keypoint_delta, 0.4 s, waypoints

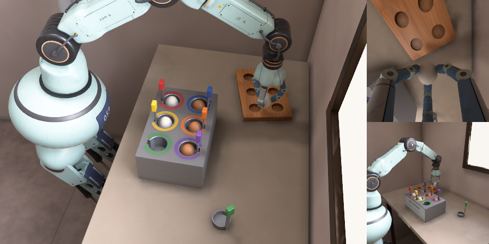R 258 958 945, 0 100 1, 54 1 -84, 36, tips 0 -27 146, 23 13 146, -21 12 146. Base. Camera 1088, 0 75 66, 100 1 0

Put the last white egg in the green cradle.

R441472371507499488489499511t500508497i491494496m508496497 B500500500
